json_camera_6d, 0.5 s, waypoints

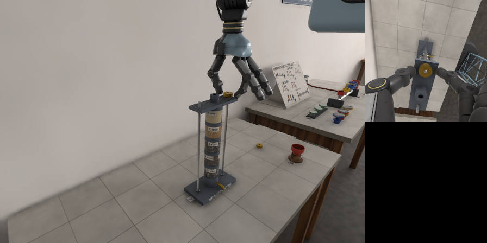R 153 -104 685, 3 91 42, 74 26 -62, 43, tips 0 -35 175, 30 121 160, 0 32 178, -30 121 160. Base. Camera 568, -2 -91 -42
{"arm": {"position": [0.153, -0.104, 0.685], "rotation": [0.676, -0.322, 0.663, 0.737, 0.264, -0.622], "gripper": 0.043, "thumb": [0.000, -0.035, 0.175], "index": [0.030, 0.121, 0.160], "middle": [0.000, 0.032, 0.178], "ring": [-0.030, 0.121, 0.160]}, "base": [0.000, 0.000, 0.000]}

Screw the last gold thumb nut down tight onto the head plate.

{"arm": {"position": [0.156, -0.141, 0.672], "rotation": [0.669, -0.324, 0.669, 0.743, 0.261, -0.617], "gripper": 0.044, "thumb": [0.000, -0.035, 0.176], "index": [0.030, 0.124, 0.157], "middle": [0.000, 0.032, 0.178], "ring": [-0.030, 0.125, 0.158]}, "base": [0.000, 0.000, 0.000]}
